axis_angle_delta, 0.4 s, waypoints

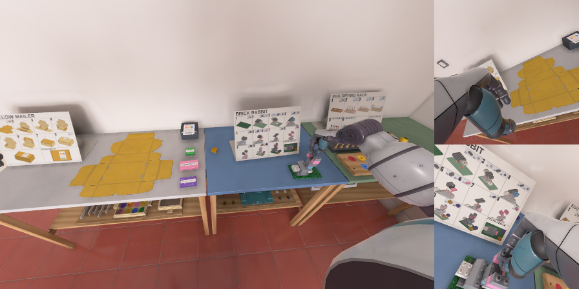R 522 -683 151, 2 1 -100, 93 -36 1, 1, tips 22 43 152, 24 73 155, 9 56 79. L 589 478 393, 1 0 -100, -100 0 -1, 36, tips 21 -30 154, 30 -86 154, 5 -87 154. Base. Camera 169 -26 711, 69 -23 -69, -32 -95 0

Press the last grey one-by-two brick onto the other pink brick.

right position: -0.1 0.0 -0.4; rotation: 0.41 0.82 -0.39 0.1; gripper: 0.0; thumb: 0.3 1.8 -0.6; index: 0.3 -1.8 -0.7; middle: 0.0 0.0 0.0
left position: 0.0 -0.1 0.0; thumb: 0.0 0.0 0.0; index: 0.0 -0.1 0.0
base: 0.0 0.0 0.0
